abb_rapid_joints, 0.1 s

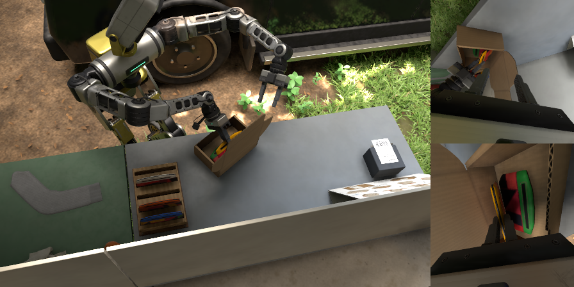R joints 106 -7 -114 81 61 -70 11, 552 86 854, 73 -3 -69, -68 3 -73, 11. L joints 102 58 -95 68 137 -69 -83, 576 284 969, 33 -71 -62, 94 17 30, 55. Torso joints 271. Base. Camera 993 -538 2146, -32 39 -87, 72 70 5
T_ROB_R: MoveAbsJ [106.0,-6.6,-114.2,80.8,61.0,-69.6,11.4], vmax, fine, tool0;
T_ROB_R: g_MoveTo 10.9;
T_ROB_L: MoveAbsJ [102.2,57.6,-94.7,68.0,137.0,-68.5,-82.8], vmax, fine, tool0;
T_ROB_L: g_MoveTo 55.1;
Set_torso [271.1];
Set_base [0.0,0.0,0.0];

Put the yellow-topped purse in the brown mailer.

T_ROB_R: MoveAbsJ [104.8,-5.4,-110.8,78.2,69.0,-70.0,3.9], vmax, fine, tool0;
T_ROB_R: g_MoveTo 33.5;
